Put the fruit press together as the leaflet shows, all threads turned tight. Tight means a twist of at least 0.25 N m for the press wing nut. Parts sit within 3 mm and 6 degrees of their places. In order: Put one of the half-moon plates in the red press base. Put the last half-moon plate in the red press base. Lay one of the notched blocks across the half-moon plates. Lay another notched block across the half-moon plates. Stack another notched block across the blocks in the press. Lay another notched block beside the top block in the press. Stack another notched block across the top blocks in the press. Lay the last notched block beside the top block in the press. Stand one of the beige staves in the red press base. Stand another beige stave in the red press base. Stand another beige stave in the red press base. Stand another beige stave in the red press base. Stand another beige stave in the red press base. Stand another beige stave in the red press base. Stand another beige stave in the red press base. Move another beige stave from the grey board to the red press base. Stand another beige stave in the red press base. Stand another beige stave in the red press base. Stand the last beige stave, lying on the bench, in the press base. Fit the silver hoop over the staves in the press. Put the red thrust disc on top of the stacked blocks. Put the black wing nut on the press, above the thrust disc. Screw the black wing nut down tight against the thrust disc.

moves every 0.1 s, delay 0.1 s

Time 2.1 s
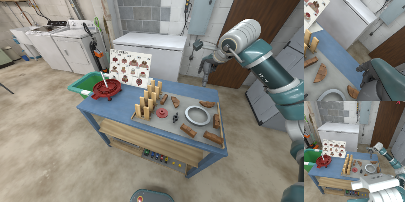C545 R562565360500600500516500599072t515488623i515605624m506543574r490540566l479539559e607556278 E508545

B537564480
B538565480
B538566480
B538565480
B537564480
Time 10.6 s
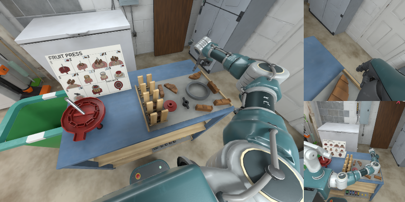C555 R589616411498600505585499552072t515488623i515606624m506543574r490540566l479539559e589557314 E482555

hold
R499499498500500500500
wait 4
R499498498
R499497497
hold
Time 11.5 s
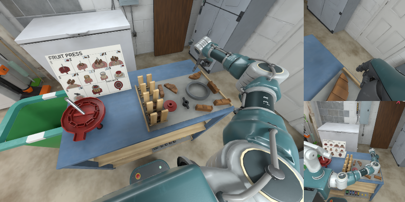C555 R589616410497600504586500551072t515488623i515606624m506543574r490540566l479539559e588557314 E482555

hold
hold
R499512499t500505501i500496501
R499525499t500510502i500490502
R499532498t500512501i500488501e493510504
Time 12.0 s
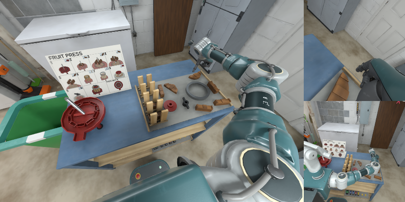C555 R589619410497600504586500551067t515491624i515603625m506543574r490540566l479539559e589557314 E482555

R499527498t500511500i500487496
R500516498t500510494i500489491
Rt500511488i500488484
Rt501511483i501489486
Rt501509487i501490492
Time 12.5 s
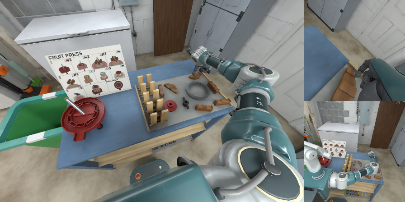C555 R589628410497600504586500551037t516510617i516580613m506543574r490540566l479539559e587561315 E482555

Rt500506493i500497498
Rt500504498i500497500
Rt500505499
Rt500504499i501495498r500500499
Rt500502500i500499500r500500499
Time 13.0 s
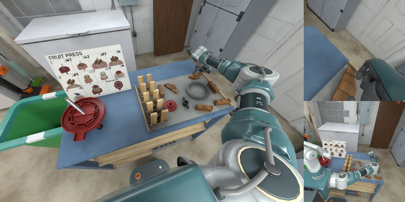C555 R589628410497600504586500551023t516520607i516573608m506543574r490540566l479539559e587561315 E482555

Rt500503499i501495498m500500499l500500499
Rt501500500i500502500m500500501r500500501l500500501
Ri500502500m500500501r500500501l500500501
hold
hold
R500510502
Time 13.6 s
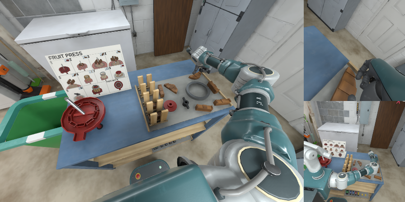C555 R589628410497600504586500551021t517522606i517572607m506543575r490540566l478539560e587561315 E482555

R501520506
R501526505500501500500
R500521502
R500513498
hold
